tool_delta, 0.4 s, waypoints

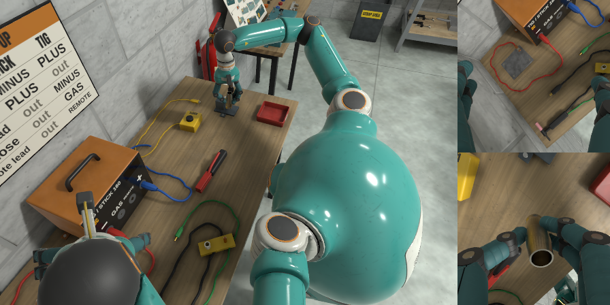R -25 676 808, 1 100 1, 98 -1 22, 13, tips 0 -14 144, 12 14 146, -12 17 147. L -222 417 149, -45 80 41, 88 31 36, 126, tips 0 75 145, 12 -74 147, -12 -74 147. Base. Camera 840, -3 78 63, 100 3 0

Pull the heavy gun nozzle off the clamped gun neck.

R499499593500499525487t500533479i500471485m500468483 L500500500 B500500500
